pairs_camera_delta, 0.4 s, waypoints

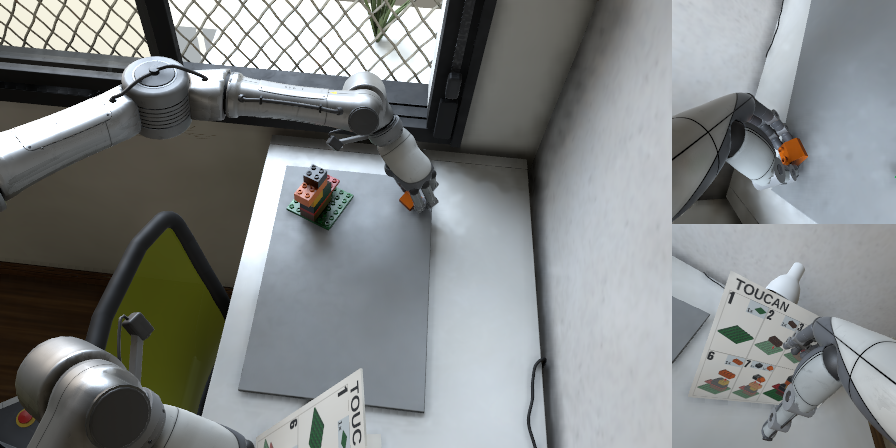R -126 277 703, -1 58 81, 94 27 -18, 104, tips 9 -10 133, 25 112 135, 7 113 135, -11 113 131. L 150 -55 1216, 24 40 88, -60 -65 46, 30, tips 15 -27 134, 26 -74 136, 7 -72 136, -11 -43 71. Base. Camera 1764, 1 -58 -81

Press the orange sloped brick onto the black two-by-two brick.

R: position x=+1 y=+0 z=+1 rotation rx=+0.0 ry=-0.1 rz=+0.0 | L: position x=-5 y=-8 z=-12 rotation rx=+0.2 ry=-0.6 rz=-0.5 grip=-4 thumb thumb_x=+0 thumb_y=+1 thumb_z=+0 index index_x=+0 index_y=+9 index_z=-1 middle middle_x=+0 middle_y=+0 middle_z=-1 ring ring_x=+0 ring_y=+0 ring_z=+0 | base forward=+0 left=+0 turn_left=+0.0
